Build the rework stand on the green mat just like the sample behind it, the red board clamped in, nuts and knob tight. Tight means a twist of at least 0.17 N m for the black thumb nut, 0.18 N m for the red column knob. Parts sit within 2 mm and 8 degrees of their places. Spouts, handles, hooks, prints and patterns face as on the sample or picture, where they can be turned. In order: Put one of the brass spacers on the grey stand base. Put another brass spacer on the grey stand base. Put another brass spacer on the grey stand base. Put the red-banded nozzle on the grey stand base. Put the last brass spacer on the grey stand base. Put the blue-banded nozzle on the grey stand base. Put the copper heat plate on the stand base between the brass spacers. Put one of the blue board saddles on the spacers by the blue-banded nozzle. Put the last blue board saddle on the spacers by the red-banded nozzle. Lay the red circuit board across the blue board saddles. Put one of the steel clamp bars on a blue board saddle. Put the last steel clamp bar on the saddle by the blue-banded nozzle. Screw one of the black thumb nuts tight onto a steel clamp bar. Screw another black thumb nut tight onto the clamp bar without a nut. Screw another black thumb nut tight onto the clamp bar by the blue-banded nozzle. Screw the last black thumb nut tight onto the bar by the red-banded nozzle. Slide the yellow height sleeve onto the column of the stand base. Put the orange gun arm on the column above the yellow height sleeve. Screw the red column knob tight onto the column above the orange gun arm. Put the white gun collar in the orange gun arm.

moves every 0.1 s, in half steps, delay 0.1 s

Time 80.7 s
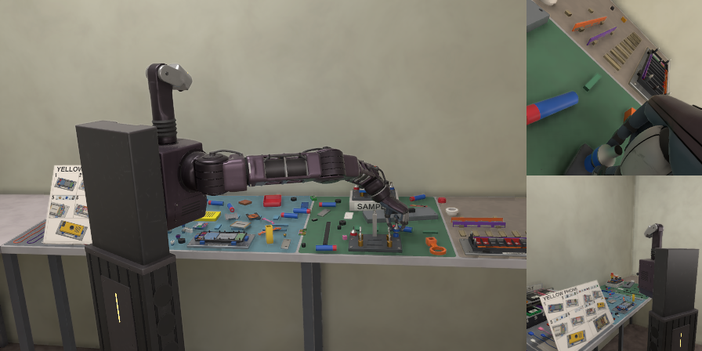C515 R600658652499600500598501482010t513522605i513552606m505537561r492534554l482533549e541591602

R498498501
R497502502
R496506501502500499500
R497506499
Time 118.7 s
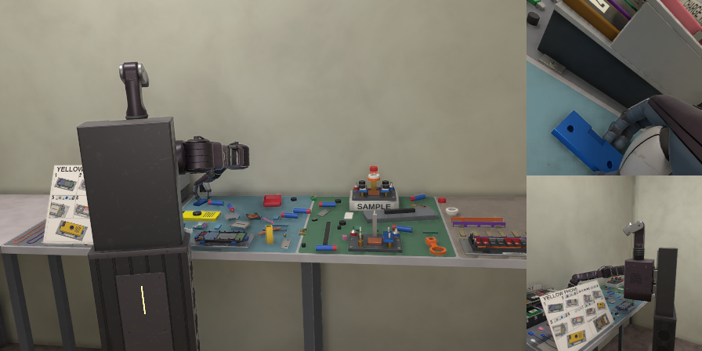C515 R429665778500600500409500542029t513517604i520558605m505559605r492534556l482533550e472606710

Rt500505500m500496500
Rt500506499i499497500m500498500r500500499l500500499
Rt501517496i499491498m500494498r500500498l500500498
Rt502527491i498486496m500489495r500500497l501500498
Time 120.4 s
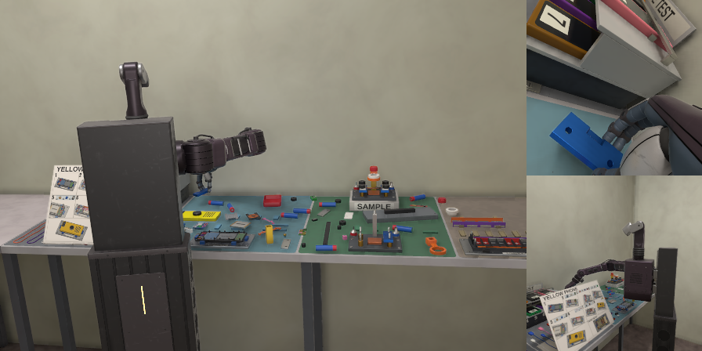C515 R435652770502600501435500576024t513519604i521556605m506556605r492535548l482535543e493589701

R540490421498568504500r499501499
R539490429499566503500
R534490440500558500500
R525492459500542500500
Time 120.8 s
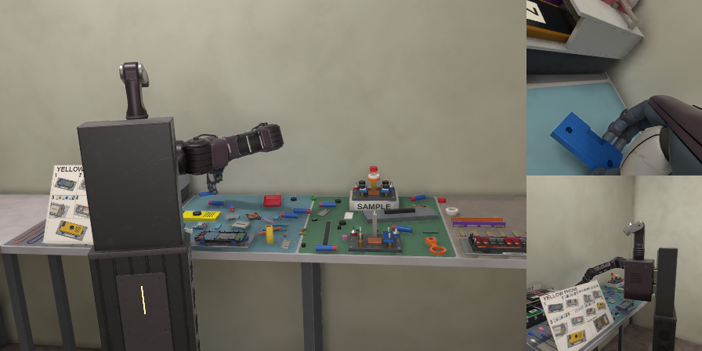C515 R445650754499600501477499597024t513520604i521556605m505556605r491536547l482535543e504588691

R511496480500522500500
hold
hold
hold
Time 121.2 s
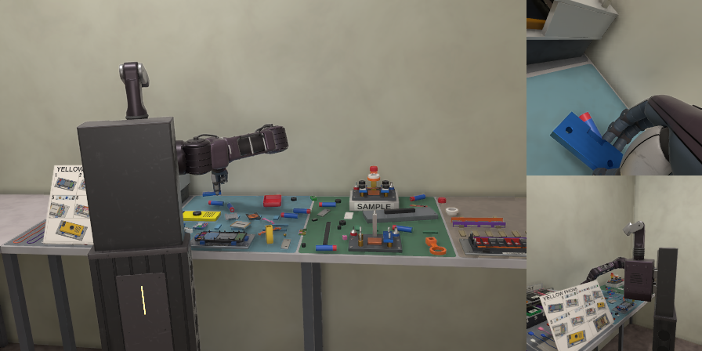C515 R447649751499600501491499600024t513520604i521556605m505556605r491536547l482535543e505589690

hold
hold
R499500498
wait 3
B500500497
B499500490
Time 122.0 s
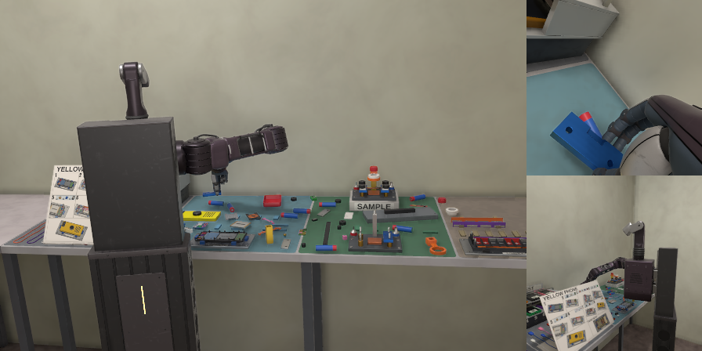C515 R447649751499600501491499600024t513520604i521556605m505556605r491536547l482535543e505589690

B497499478
B495499466
B493499455
B492499446
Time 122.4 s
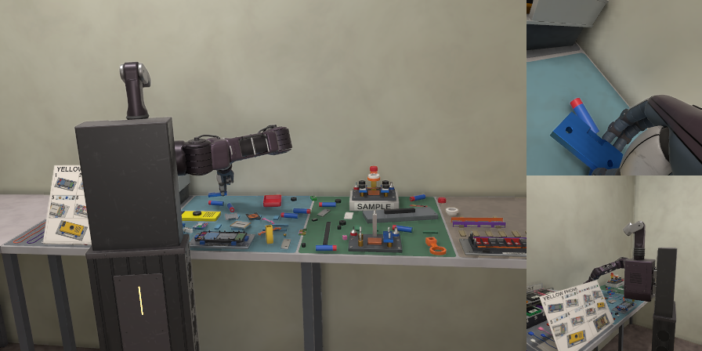C515 R458649746499600501499499600024t513520604i521556605m505556605r491536547l482535543e512589679

B491499438
B490499431
B490499426
B489499422
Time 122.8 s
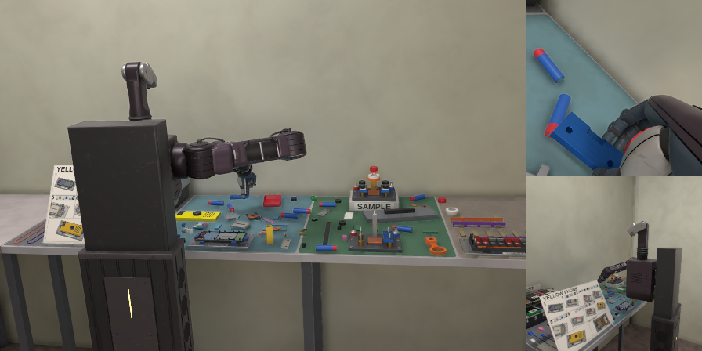C515 R482649730499600501518499598024t513520604i521556605m505556605r491536547l482535543e522589653

B489499421
B488499420
R496498498 B489500423
B489499427
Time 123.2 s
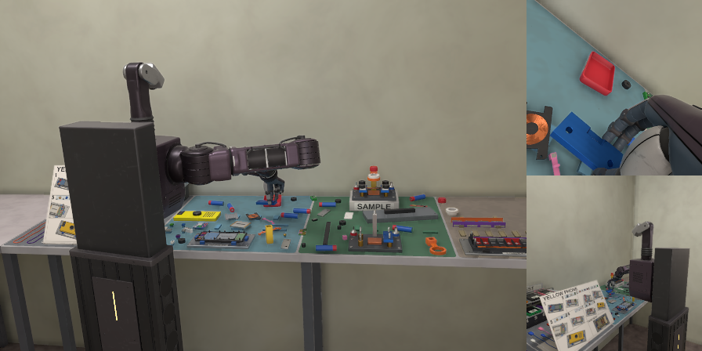C515 R506649705500600501540499592024t513520604i521556605m505556605r491536547l482535543e528589621

B491499433
B492499440
B493500448
B494499458
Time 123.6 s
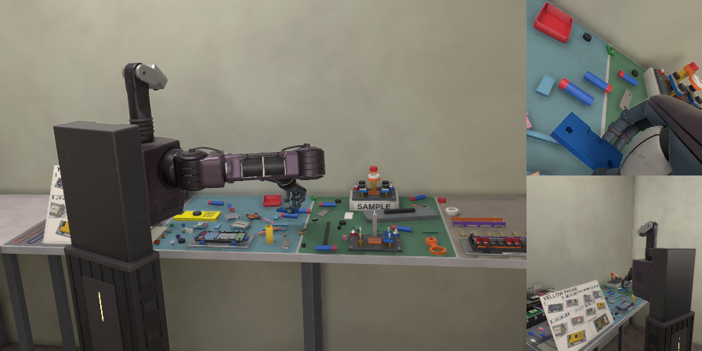C515 R522649681500600501557499582024t513520604i521556605m505556605r491536547l482535543e527589595

B495499469
B497499481
B499500492
hold
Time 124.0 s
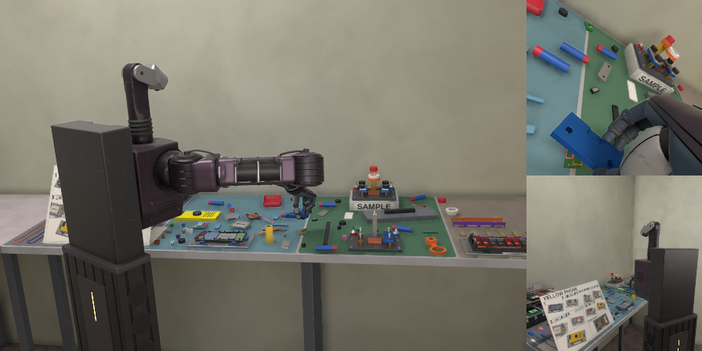C515 R527649669500600501564499577024t513520604i521556605m505556605r491536547l482535543e525589586

hold
Ri498491498
hold
hold
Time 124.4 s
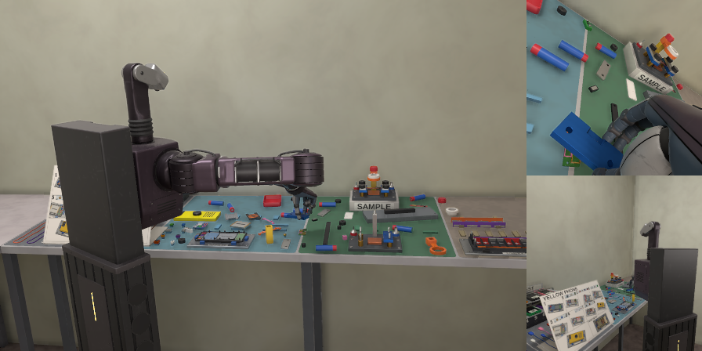C515 R527649670500600501564499577024t513520604i520556606m505556605r491536547l482535543e525589586

R522496482500518500500
R545494464500536500500
R565492450500550500500t501514497i499492498m500494498
R573490444500556500500
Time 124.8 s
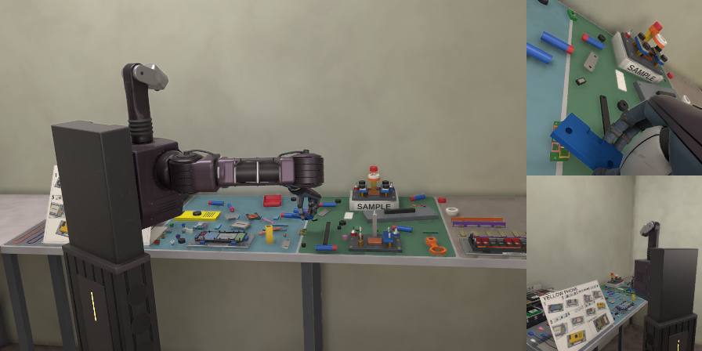C515 R533649665500600501576499565024t513519604i520556606m505556605r491536547l482535543e525589582

R579490438500558500500t501513497
R582490436500558500500e499492477
R585488434499556498500
R587488435499556498500
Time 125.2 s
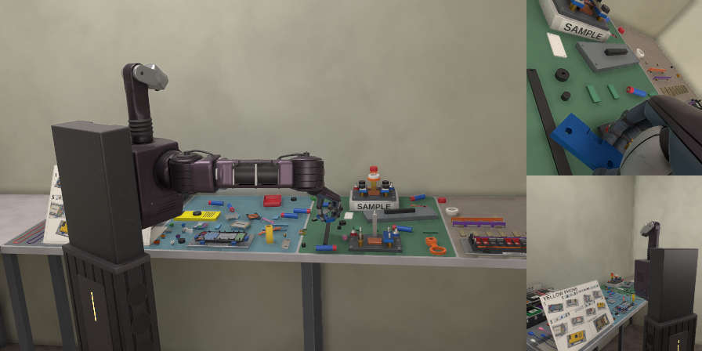C515 R551647652500600501596500528024t513519604i520556606m505556605r491536547l482535543e524588577

R582492436500552500500
R574498442500548500500
R550514460499536498500
R525526483501522497500
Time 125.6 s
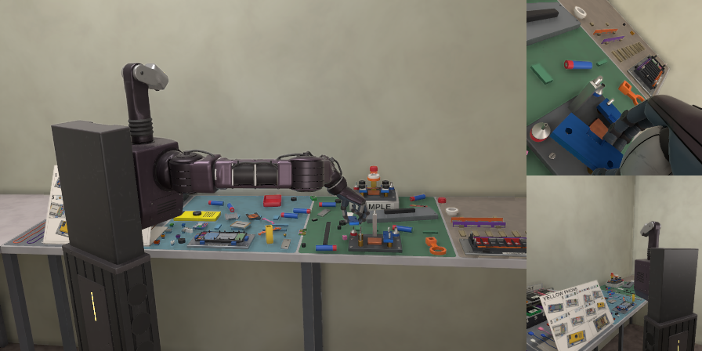C515 R568646639500600501600500491024t513519604i520556606m505556605r491536547l482535543e524589576

R507520495
hold
hold
hold
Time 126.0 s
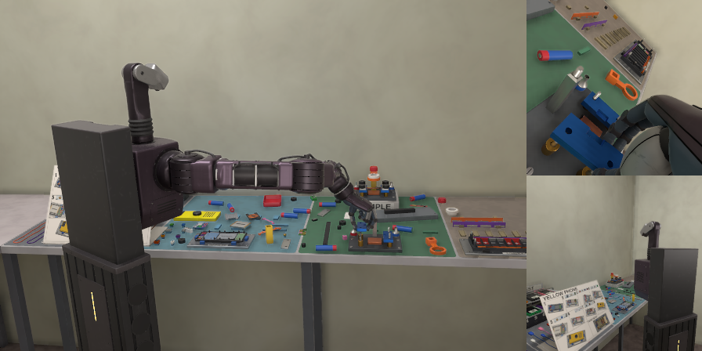C515 R570650638501600502599499485024t513519604i520556606m505556605r491536547l482535543e524590577

hold
hold
R497498502
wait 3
R499500498508502497500
R499504498514502495500
